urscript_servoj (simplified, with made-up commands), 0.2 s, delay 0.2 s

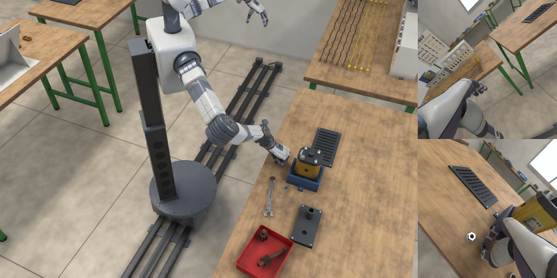R joints 22 89 -66 115 17 -43 95, 402 -477 17, 0 0 -100, 90 -44 0, 3, tips 15 34 124, 16 60 125, 7 44 66, -10 40 59, -21 39 53. L joints 60 53 -41 65 87 -75 -40, 646 425 217, 0 0 -100, -76 65 0, 96, tips 15 10 123, 21 -103 125, 4 -104 126, -13 -104 122, -29 -103 103. Torso joints 815. Base. Camera -216 -1457 1372, 19 66 -73, 95 -30 -3
right: servoj([0.3923, 1.5567, -1.1566, 2.0051, 0.3005, -0.7452, 1.6591])
right: rq_move(246)
right: set_thumb([0.015, 0.034, 0.124])
right: set_index([0.016, 0.060, 0.125])
right: set_middle([0.007, 0.044, 0.066])
right: set_ring([-0.010, 0.040, 0.059])
right: set_little([-0.021, 0.039, 0.053])
left: servoj([1.0523, 0.9337, -0.7071, 1.1378, 1.5152, -1.3084, -0.7021])
left: rq_move(0)
left: set_thumb([0.015, 0.010, 0.123])
left: set_index([0.021, -0.103, 0.125])
left: set_middle([0.004, -0.104, 0.126])
left: set_ring([-0.013, -0.104, 0.122])
left: set_little([-0.029, -0.103, 0.103])
set_torso([0.815])
set_base([0.000, 0.000, 0.0000])

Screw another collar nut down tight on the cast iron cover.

right: servoj([0.4363, 1.7458, -1.0630, 2.1317, 0.5441, -0.6789, 1.4382])
right: rq_move(255)
right: set_thumb([0.016, 0.047, 0.119])
right: set_index([0.018, 0.047, 0.120])
right: set_middle([0.007, 0.044, 0.063])
right: set_ring([-0.010, 0.041, 0.057])
right: set_little([-0.021, 0.040, 0.051])
left: set_middle([0.004, -0.105, 0.126])
left: set_little([-0.028, -0.103, 0.103])
set_base([0.000, 0.000, 0.0003])
